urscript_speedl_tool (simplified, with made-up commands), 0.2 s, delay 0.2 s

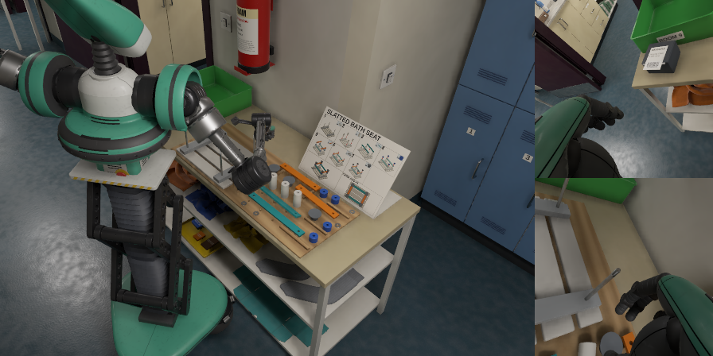R -12 1050 1442, 0 100 0, 11 0 99, 42, tips 15 18 125, 24 75 125, 6 75 125, -10 40 66, -21 39 60. L -754 889 1510, 0 100 -1, -17 0 -99, 96, tips 15 12 123, 21 -106 124, 4 -106 125, -13 -107 122, -28 -104 102. Base. Camera 1220, 1 65 76, 100 -2 0

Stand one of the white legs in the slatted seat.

right: speedl(in_tool([-0.110, -0.118, 0.104, -0.02, 0.01, -0.05]), a=5)
right: rq_move(143)
right: set_thumb([0.000, 0.000, 0.000])
right: set_index([0.000, 0.000, 0.000])
right: set_middle([0.000, 0.000, 0.000])
right: set_ring([0.000, 0.000, 0.000])
right: set_little([0.000, 0.000, 0.000])
left: speedl(in_tool([0.000, 0.000, 0.000, 0.00, 0.00, 0.00]), a=5)
left: rq_move(0)
left: set_thumb([0.000, 0.000, 0.000])
left: set_index([0.000, 0.000, 0.000])
left: set_middle([0.000, 0.000, 0.000])
left: set_ring([0.000, 0.000, 0.000])
left: set_little([0.000, 0.000, 0.000])
set_base([0.000, 0.000, 0.00])
